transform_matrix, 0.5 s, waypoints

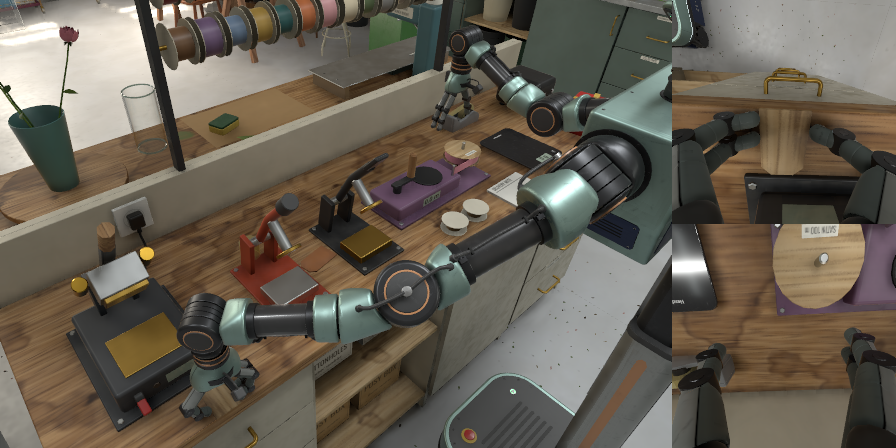R 657 -235 142, 0 0 -100, 0 100 0, 126, tips 0 -75 146, 12 74 147, -12 74 147. L 360 767 1, 0 0 -100, 0 100 0, 48, tips 0 34 130, 12 -31 131, -12 -32 131. Camera -142 933 843, 58 -51 -64, -65 -76 1
right matrix: -1.000 0.000 -0.002 0.657 0.000 1.000 -0.003 -0.235 0.002 -0.003 -1.000 0.142; gripper: 0.126; thumb: 0.000 -0.075 0.146; index: 0.012 0.074 0.147; middle: -0.012 0.074 0.147
left matrix: -1.000 0.000 0.000 0.360 0.000 1.000 0.004 0.767 0.000 0.004 -1.000 0.001; gripper: 0.048; thumb: 0.000 0.034 0.130; index: 0.012 -0.031 0.131; middle: -0.012 -0.032 0.131

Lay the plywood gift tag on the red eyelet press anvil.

right matrix: -1.000 0.000 -0.002 0.656 0.000 1.000 -0.002 -0.237 0.002 -0.002 -1.000 0.142
left matrix: -1.000 0.000 0.001 0.360 0.000 1.000 0.000 0.765 -0.001 0.000 -1.000 0.000; gripper: 0.042; thumb: 0.000 0.031 0.131; index: 0.012 -0.028 0.130; middle: -0.012 -0.027 0.130
